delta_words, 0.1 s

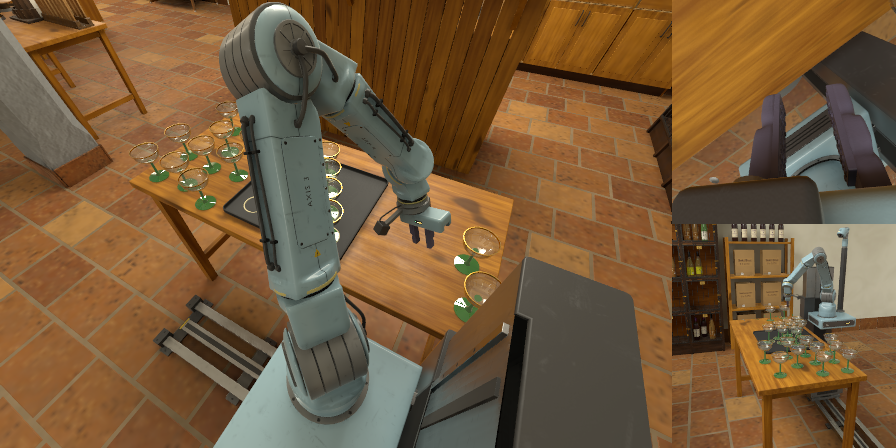R 194 542 412, 27 92 -27, 66 -38 -65, 26. Base. Camera 706, 0 76 64, 100 0 0

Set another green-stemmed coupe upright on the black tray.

R right 46 down 3 near 26 cw 2
